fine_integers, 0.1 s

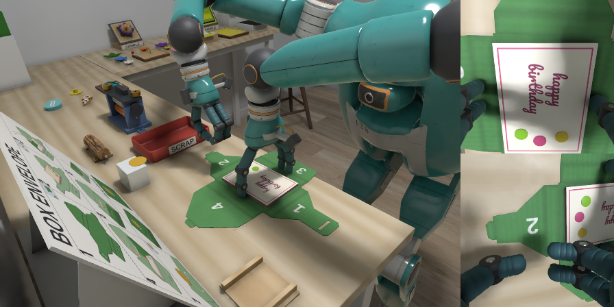R 471 -219 62, 1 25 -97, 0 97 25, 19, tips 0 -19 129, 12 17 131, -12 17 131. L 443 -82 17, 0 -1 -100, 100 -1 0, 109, tips 0 64 146, 12 -62 146, -12 -62 146. Base. Camera 844 329 436, -52 -68 -53, -77 64 -7
47081,-21862,6168,-16,31096,4007,1882,0,-1876,12946,1152,1715,13071,-1151,1715,13071,44342,-8248,1682,22287,22028,-141,10913,0,6377,14587,1151,-6248,14650,-1151,-6245,14649,0,0,0

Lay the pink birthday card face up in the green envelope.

47116,-21825,6163,-15,31098,3998,1845,0,-1843,12863,1151,1653,13067,-1151,1653,13067,43450,-7471,1281,22311,22026,-102,10805,0,6246,14593,1152,-6337,14649,-1152,-6264,14580,5,0,0
